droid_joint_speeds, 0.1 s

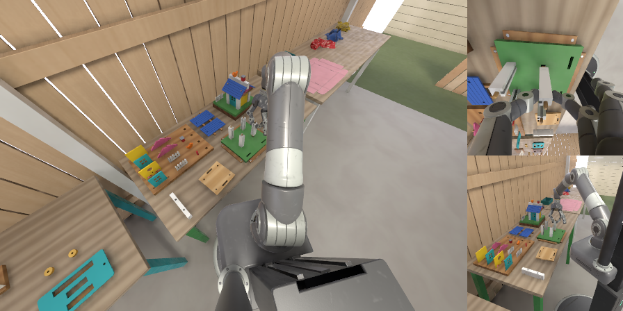R joints 13 48 -5 75 -13 91 95, 628 -114 133, -25 26 -93, -81 -58 6, 16, tips 0 -21 175, 30 95 176, 0 19 176, -30 94 176. Torso joints 798. Base. Camera 8 143 813, 53 -11 -84, -20 -98 0

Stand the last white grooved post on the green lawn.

[0.00, 0.03, -0.01, 0.00, 0.04, -0.04, 0.04, 0.99, 0.000, 0.000, 0.000, 0.000, 0.000, 0.000, 0.000, 0.000, 0.000, 0.000, 0.000, 0.000, -0.001, 0.000, 0.000, 0.00]
